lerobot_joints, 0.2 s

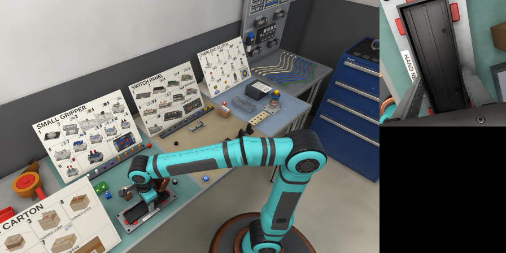R joints -49 -4 113 1 70 135, 410 414 30, 0 2 -100, 100 7 0, 55. Base. Camera -146 615 975, 59 -45 -67, -61 -80 0
{"j1.pos": -49.4, "j2.pos": -4.3, "j3.pos": 112.8, "j4.pos": 1.1, "j5.pos": 70.4, "j6.pos": 135.2, "grip.pos": 50, "forward.pos": 0.0, "left.pos": 0.0, "turn_left.pos": 0.0}

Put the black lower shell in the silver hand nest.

{"j1.pos": -49.4, "j2.pos": -4.3, "j3.pos": 113.0, "j4.pos": 1.1, "j5.pos": 70.2, "j6.pos": 135.2, "grip.pos": 41, "forward.pos": 0.0, "left.pos": 0.0, "turn_left.pos": 0.0}
